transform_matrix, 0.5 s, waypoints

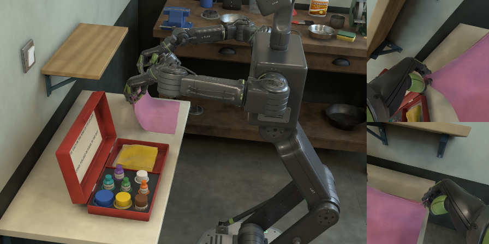R 536 -319 967, 19 48 -86, 98 -8 18, 0, tips 15 42 123, 25 52 125, 5 52 124, -10 43 56, -22 42 51. L 538 -82 962, 18 16 -97, -98 7 -17, 0, tips 16 -45 122, 24 -55 125, 6 -54 124, -10 -43 56, -22 -42 51. Base. Camera 210 1626 1965, 6 -84 -53, -99 -10 5
right matrix: -0.016 0.981 0.193 0.536 0.875 -0.080 0.478 -0.319 0.485 0.176 -0.857 0.967; gripper: 0.000; thumb: 0.015 0.042 0.123; index: 0.025 0.052 0.125; middle: 0.005 0.052 0.124; ring: -0.010 0.043 0.056; little: -0.022 0.042 0.051
left matrix: -0.037 -0.983 0.181 0.538 -0.986 0.066 0.155 -0.082 -0.165 -0.173 -0.971 0.962; gripper: 0.000; thumb: 0.016 -0.045 0.122; index: 0.024 -0.055 0.125; middle: 0.006 -0.054 0.124; ring: -0.010 -0.043 0.056; little: -0.022 -0.042 0.051
base: 0.000 0.000 0.000

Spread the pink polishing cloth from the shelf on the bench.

right matrix: -0.017 0.981 0.194 0.536 0.875 -0.080 0.478 -0.319 0.484 0.177 -0.857 0.967; thumb: 0.017 0.059 0.116; index: 0.022 0.043 0.121; middle: 0.005 0.044 0.120; little: -0.021 0.041 0.052
left matrix: -0.037 -0.983 0.181 0.538 -0.986 0.066 0.155 -0.082 -0.165 -0.173 -0.971 0.963; thumb: 0.017 -0.057 0.116; index: 0.022 -0.046 0.122; middle: 0.006 -0.047 0.121; ring: -0.010 -0.044 0.056; little: -0.021 -0.042 0.051
